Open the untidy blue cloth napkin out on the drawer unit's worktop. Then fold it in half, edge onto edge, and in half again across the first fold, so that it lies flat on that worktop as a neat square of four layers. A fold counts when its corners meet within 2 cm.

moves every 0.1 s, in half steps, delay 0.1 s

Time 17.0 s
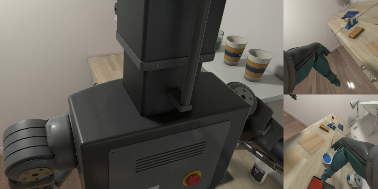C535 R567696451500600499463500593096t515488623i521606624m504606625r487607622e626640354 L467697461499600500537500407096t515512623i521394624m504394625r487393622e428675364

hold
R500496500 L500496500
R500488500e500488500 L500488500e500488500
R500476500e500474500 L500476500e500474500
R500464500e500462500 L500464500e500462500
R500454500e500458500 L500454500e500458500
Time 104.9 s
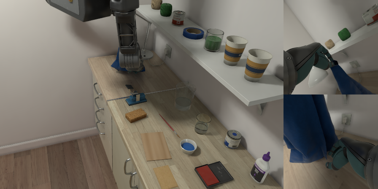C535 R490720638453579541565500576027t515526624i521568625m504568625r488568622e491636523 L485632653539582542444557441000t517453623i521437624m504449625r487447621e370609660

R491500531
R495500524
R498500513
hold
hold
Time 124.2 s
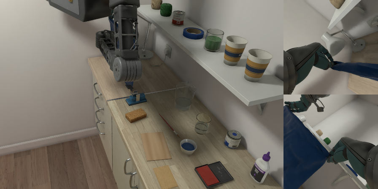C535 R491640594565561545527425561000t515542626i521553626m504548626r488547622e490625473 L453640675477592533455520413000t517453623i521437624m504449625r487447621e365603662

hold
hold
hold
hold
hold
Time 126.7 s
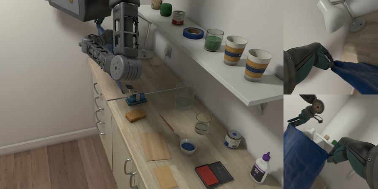C535 R464646584540571558535430562000t515542626i521553626m504548626r488547622e489620466 L433649667465593494483487402000t517453623i521437624m504449625r487447621e356599659

R437536473484486514500 L445538481490488506500
R440542477479486512500 L443542480497494505500
R444546478477488511500 L444546478499494506500
R449552481477488511500 L446552478502496505500
R453558483476486512500 L450556479502496505500
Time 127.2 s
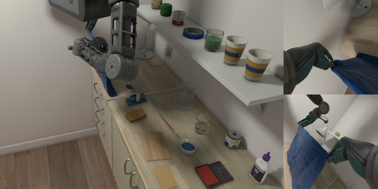C535 R448657577525583550535445575000t515542626i521553626m504548626r488547622e485619463 L418660662461591484493480402000t517453623i521437624m504449625r487447621e347592658

R462564487474488512500 L454560484
R470568489472492511500 L464562487501500503500
R478572495471496508500 L471564487501512498500
R486576497470500505500 L479564489501524494500
R493568501473500504500 L485560495502530492500
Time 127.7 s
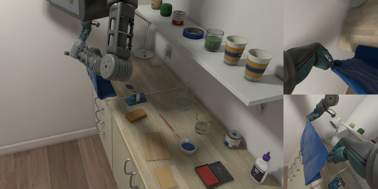C535 R439675574514594530533467589000t515542626i521553627m504549626r488547622e480620465 L408676658459590487489481402000t517453623i521437624m504449625r487447621e343590655

R499558502478500504500e487516522 L492552494502526492500t499497499
R504540502483500503500e495512520 L498538495501518494500t499495499i500501500
R501524503490500502500 L498524499502512496500t499497499
R500512500 L500510500502506496500t498499499i500499500
L500504500
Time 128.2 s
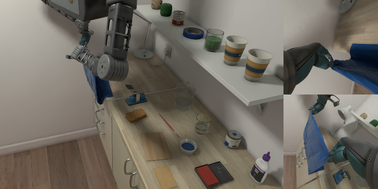C535 R438687574511598515534482592000t515542626i521553627m504549626r488547622e476623470 L406687658462592496471484406000t517453623i521437625m504449626r487447621e341590653

hold
hold
Li500501500
hold
hold
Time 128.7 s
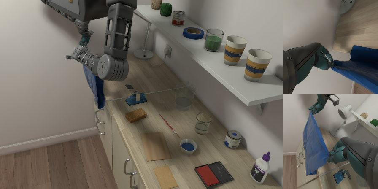C535 R438687574511598515534482592000t515542626i521553627m504549626r488547622e476623470 L406687658463593496471484406000t517454623i521436625m504449625r487447621e341590653

hold
hold
hold
hold
hold
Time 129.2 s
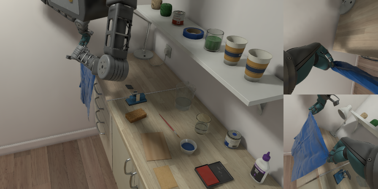C535 R438687574511598515534482592000t515542626i521553627m504549626r488547622e476623470 L406687658463593496471484406000t517454623i521437625m504449625r487447621e341590653

hold
hold
hold
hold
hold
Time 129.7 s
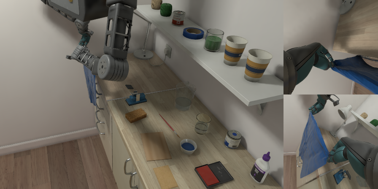C535 R438687574511598515534482592000t515542626i521553627m504549626r488547622e476623470 L406687658463593496471484406000t517454623i521437625m504449625r487447621e341590653

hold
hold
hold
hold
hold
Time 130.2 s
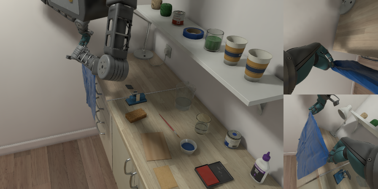C535 R438687574511598515534482592000t515542626i521553627m504549626r488547622e476623470 L406687658463593496471484406000t517454623i521437625m504449625r487447621e341590653

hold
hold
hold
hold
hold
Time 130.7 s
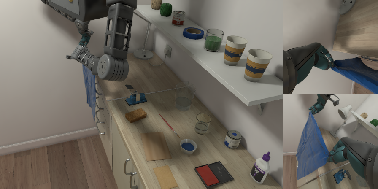C535 R438687574511598515534482592000t515542626i521553627m504549626r488547622e476623470 L406687658463593496471484406000t517454623i521437625m504449625r487447621e341590653

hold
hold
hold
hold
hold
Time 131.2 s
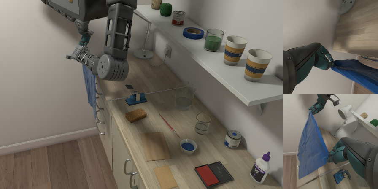C535 R438687574511598515534482592000t515542626i521553627m504549626r488547622e476623470 L406687658463593496471484406000t517454623i521437625m504449625r487447621e341590653

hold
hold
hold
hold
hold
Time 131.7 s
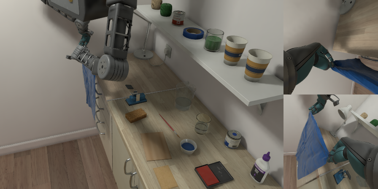C535 R438687574511598515534482592000t515542626i521553627m504549626r488547622e476623470 L406687658463593496471484406000t517454623i521437625m504449625r487447621e341590653

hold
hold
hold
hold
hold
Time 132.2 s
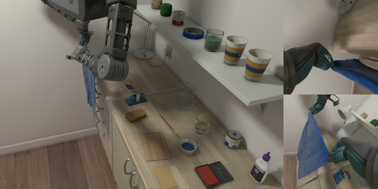C535 R438687574511598515534482592000t515542626i521553627m504549626r488547622e476623470 L406687658463593496471484406000t517454623i521437625m504449625r487447621e341590653

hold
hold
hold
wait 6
R500502500 L500502500
R500510500e497512501 L500512500e503510504
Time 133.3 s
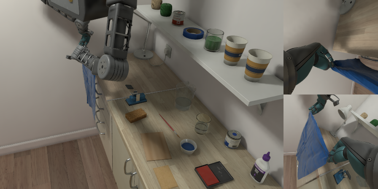C535 R438687574511598515534482592000t515542626i521553627m504549626r488547622e476623470 L406687658463593496471484406000t517454623i521437625m504449625r487447621e341590653

R500524500e497526501 L500524500e503524504
R500538500e497540501 L500536500e501536503
R500546500e499544502 L500546500e501546498
R500554500e500546504 L500556500e502552496
R500550500e501544503 L500550500e501548498
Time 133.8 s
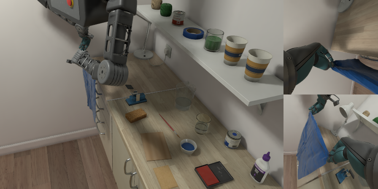C535 R438694574511598515534482592000t515542626i521553627m504549626r488547622e476630470 L406694658462593496471484406000t517454623i521437625m504449625r487447621e341597653

R500544500e499544502 L500544500e500544500
R500544500e500544500 L500544500e500544500
R500546500e499544502 L500546500e500546500
R500544500e499544502 L500544500e500544500
R500540500e500544500 L499540502e500542500
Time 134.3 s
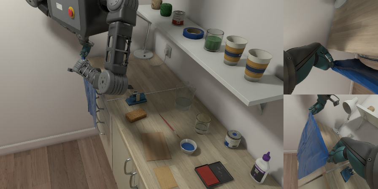C535 R438707574511598515534482592000t515542626i521553627m504549626r488547622e476642470 L407707658463593496471484406000t517454623i521437625m504449625r487447621e342609653

R500542500e500544500 L500542500e500542500
R501542498e498542499 L500540500e499542502
R500542500e498544499 L500542500e500542500
R500542500e500544500 L500544500e500544500
R500540500e500544500 L500540500e499542502
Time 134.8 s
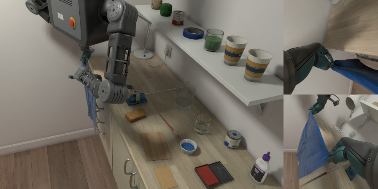C535 R438718574511598515534482592000t515542626i521553627m504549626r488547622e476653470 L407718658463593496471484406000t517454623i521437625m504449625r487447621e342620653

R500530500e499542497 L500530500e499534506
R500516500e499526497 L500516500
Re500508500
hold
hold
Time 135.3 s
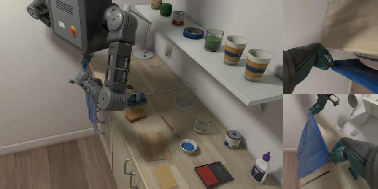C535 R438724574511598515534482592000t515542626i521553627m504549626r488547622e476661470 L407724658463593496471484406000t517454623i521437625m504449625r487447621e341627654

hold
hold
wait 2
R507500504498504499500 L507498504501504498500
R516498508498508499500 L516498508500508496500
R530494515498514499500 L530494515503514490500
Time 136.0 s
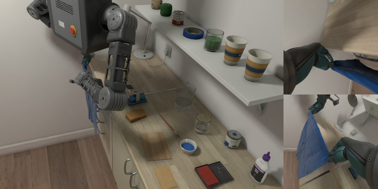C535 R439724574512598514535483592000t515542626i521553627m504549626r488547622e476661470 L408724658463593497469485406000t517454623i521437625m504449625r487447621e342627654

R546492521496518498500 L544492520503520486500
R556492526495522497500 L555492525505524482500
R563490531495526497500 L559492530505526480500
R564490532496528496500 L563490530505528480500
R565490531496528496500e487514529 L563490530505530480500
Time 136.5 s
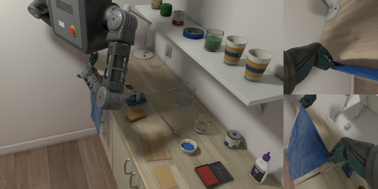C535 R452722580515599508552485584000t515542626i521554627m504549626r488547622e473662473 L421722664477597506450493414000t517454623i521437625m504449625r487447621e342626655

R565492531496526496500 L563492530506530479500t498497499
R567492531496526496500 L562494529506528479500
R565494531496524498500 L563496527505526480500t499496499i500501500
R566494529497520496500 L564498528505524480500t499495499i500502500
R567496527499512497500 L566500529506516483500t498497499i500501500
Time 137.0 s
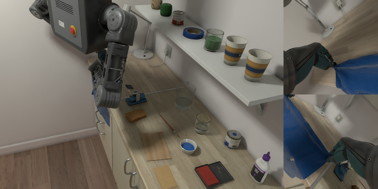C535 R470720588519598500569486571000t516542626i521554627m504548626r488547622e469666481 L438721672496599514430507429000t517453623i521437625m504449625r487447621e344627656

R567498527502504496500 L566502529508508488500t498499500
R569498528504502497500 L569504528511504492500
R569500528e536512518 L568506525511504492500
R567500527504502497500 L565508526511504492500
R570502526 L567508527509502491500e543544495
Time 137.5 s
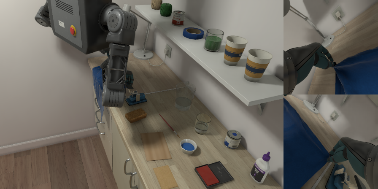C535 R487720595521598501572484568000t516542626i521554627m504548626r488547622e474669487 L456722679507597522426520436000t517453623i521437625m504449625r487447621e351638654

R568504525502500496500 L568510525508502493500
R568504525502500496500 L568510525508504493500
R568506525504502497500 L566510524511504492500
R568508525 L563512525511504492500
R563510522503500499500 L562512524508502493500
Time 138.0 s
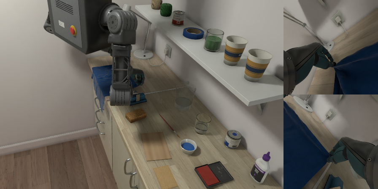C535 R505722601524597503572480567000t516542626i521554627m504548626r488547622e482671492 L474724686514595529426530440000t518453623i521437625m504449625r487447621e363650652

R558512522503498499500 L559512525503502495500
R555512521503496499500e538500514 L556510522500500496500
R555512521504496500500e538500513 L555510523497500496500t498498499
R555514519504496500500 L555512521497500496500
R553516520504496500500 L554512522497500496500t498499499
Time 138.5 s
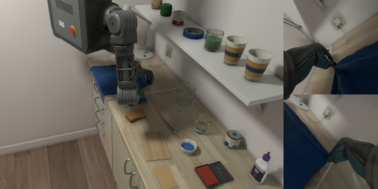C535 R520725607524597506570478568000t516542626i521554627m504548626r488547622e491672496 L489727692518594530427533441000t518453623i521437625m504449625r487447621e377657651

R551516519504496500500 L554512522e555508505
R553518520504496500500 L554512522497500496500e557504506
R553518520503496499500 L554512522
R553518520503496499500 L552514522496500498500
R552518517504496500500 L552514522496500498500
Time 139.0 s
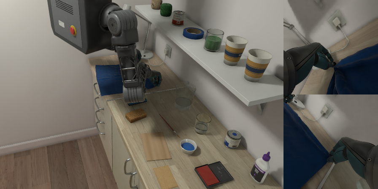C535 R533730612524597509567476570000t516542626i521554627m504548626r488547622e498671501 L503730697521594528428534440000t518453623i521437625m504449625r487447621e391659651

R548516515504496500500 L548512520497500496500
R535512511 L536508513
R522508509502498501500 L522506509498500499500
hold
hold
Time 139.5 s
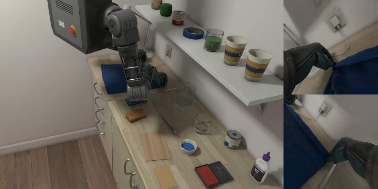C535 R543733616524596513566475571000t516542626i521554627m504548626r488547622e503671504 L513733701522594526428534439000t518453623i521437625m504449625r487447621e404659650

hold
hold
hold
L500500500502492501500
R500502500 L501500498503482504500
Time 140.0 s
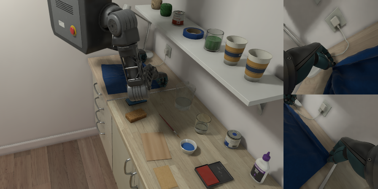C535 R543733616524596513566474571000t516542626i521554627m504548626r488547622e504671505 L513733701522594526428534439000t518453623i521437625m504449625r487447621e405659650

L503498495504472504500
L502496496505466507500
R500502500 L502496496507464508500
L502496496507462508500
R500504500 L503496495506462505500e550502476
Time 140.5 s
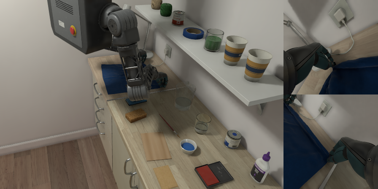C535 R543734616524596513566475571000t516542626i521554627m504548626r488547622e503671505 L512732701509593534446534423000t518453623i521437625m504449625r487447621e411663643

L503496495505462507500t498498499
R500502500 L501494498507464508500t498498500
L502496496507464508500
R500502500 L500498496505470507500
R500502500 L502498496504476504500t498499499
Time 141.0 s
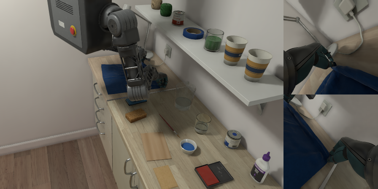C535 R543734616524596513566475571000t516542626i521554627m504548626r488547622e503671505 L512731700491591539472536411000t517453624i521437625m504449625r487447621e425662637

R501500503t500511496i500492497m500498498r500502500 L499498502t498502499i500502500m500500499r500499500
R503500504t500504498i500496498m500502499r500504500 L501498503t498509501m500494500r500495500
R504498504t499493499i500505499m500510500r500514501 L499500506499500502500t498513501i500503500m500491500r500493500
R504498504t499496499i499501499m500507500r500507500 L502498505t498514501i500501500m500490500r500493500
R504498504t499488499i499508499m500513500r500508499 L502498505t499510500i500499500m500493500r500494500
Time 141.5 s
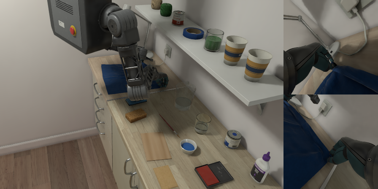C535 R543734617524596513566475571000t515540625i521555626m504554625r488555622e504671505 L512731701486591540478536409006t516462624i521439625m504443625r487442621e432659635

R504500504t500494500i500504500m500505500r500503499 L500498504t499507500i500496500m500494500r500495500
R503500504t500492500i500508500m500507500r500508500 L500500504t500505500m500496500r500495500
R504498504t500495500m500504500r500507500 L502498505t500505500i500495500m500495500r500495500
R504498504t500495500i500506500m500505500r500506500 L503498504
R504496504t500496500r500504500 L500498504
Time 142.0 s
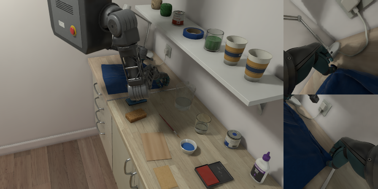C535 R545734618524596513566475571019t515530624i521564625m504564625r488565621e504671506 L512730702486591540478536409023t515472624i521434625m504434625r487433621e432659635

R501492503498504504500 L499494502500506500500
R500486500496508507500t500498500i500502500m500502500r500502500 L498488499500516500500t500502500i500499500m500499500r500499500
R496476500496512512500i500501500e505498507 L495480497500526500500
R494466499495516515500t500498500i500501500r500501500 L493476496500532500500i500499500m500498500r500499500
R494462499493518519500t500499500i500501500 L495472497501534498500r500499500
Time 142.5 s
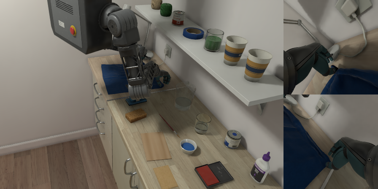C535 R544730618519598509571480567026t515526624i521568625m504568625r488568621e505671508 L512727702492591541466536413028t515475624i521432625m504432625r487432621e426661637

R495462502493520519500t500498500m500501500r500501500 L495472497499536497500i500499500r500499500
R496462500493520519500i500501500 L495472497498536499500r500499500
R496464500493518519500i500501500m500502500r500501500 L495474497500534500500
R496470498493514514500m500501500r500501500 L497478496500528500500
R498480499496510509500 L497484496500522500500
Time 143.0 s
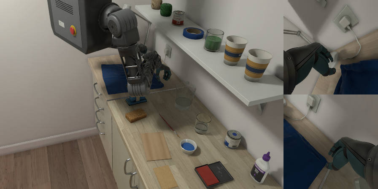C535 R543720617503600501584497555030t515524624i521569625m504569625r488570622e504671513 L511720701505591542441536428029t515475624i521431625m504431625r487430621e408663644

R498490499 L499492497500512500500
R500496500499502502500 L500498500
R501500498
hold
L499500502498502499500t500502500i500499500m500499500r500499500
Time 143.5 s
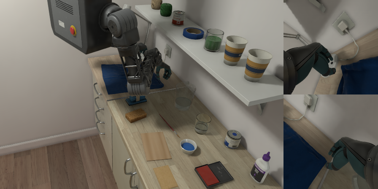C535 R542718617500600500586501552030t514524624i521569625m504570625r488570622e503671515 L511719700508591541436536432029t515475624i521431625m504431625r487430621e404662646

L505504498495504502500
L511508496490508506500i500498500m500498500r500498500
L521512493485514508500
L526516493479518510500t500502500i500498500m500498500r500498500
L529518492476520512500
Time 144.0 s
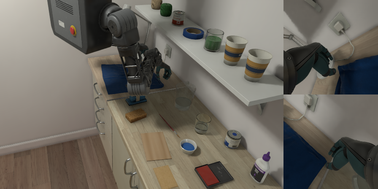C535 R542719617500600500586501552030t514524624i521569625m504570625r488570622e504671515 L514721699507594533430528435033t515477624i521429625m504429625r487428622e406660648

L530516490476520512500i500498500
L524514492481516511500
L516510495487510507500
L506506496492506503500
hold
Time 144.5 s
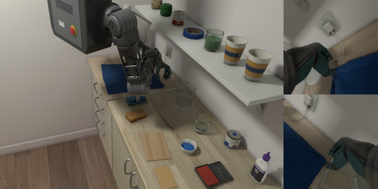C535 R542719617500600499586500552030t514524624i521569625m504570625r488570622e504671515 L520724697501599516419511442036t515478624i521427625m504428625r487427622e414656653

hold
L500500500
L500502500i500499500
L501508498502502501500i500501500
L499516497502504501500i500499500
L501524494502506501500t501496500i500502500m500501500e504500500
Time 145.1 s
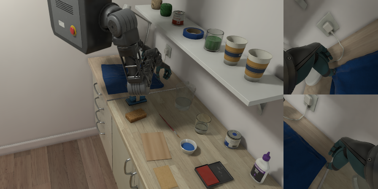C535 R542719617500600500586501552030t515524624i521569625m504570625r488570622e504671515 L520725697501599516419510443036t515478624i521427625m504428625r487427622e414655653

L499528493502506501500t500499500r500501500e504500500
L501528494504508500500t501497500
L501528494504508500500t500501500i500501500
L499526493502506501500t500498500i500501500r500501500
L498520495502504501500t500493499i500503500m500502500
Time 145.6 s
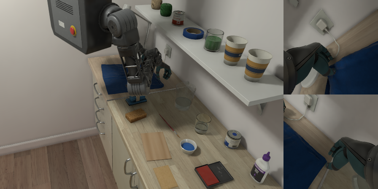C535 R542719617500600500586501552030t515524624i521569625m504570625r488570622e504671515 L520732695502598518415511448032t515476624i521429625m504429625r487428622e416656652

L498512499r500505500
Lt500503500i500500501m501500500r501500500
Lt501506501m500499500r500499500
Lt501501501i500504500m500504500r500505500
L498504499500500500500i500507499r500505500
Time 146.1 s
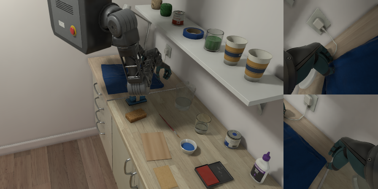C535 R542719617500600500586500552030t515524624i521569625m504570625r488570622e504671515 L520734695502598519414512450028t515472623i521430626m504430625r488430622e416656651

Lr500505500
Lt501498501i500505500m500505500r500505500
Li500504500r500505500
Lt501497500i500504500m500504500r500505500
Lt501496500i500505500m500505500r500505500
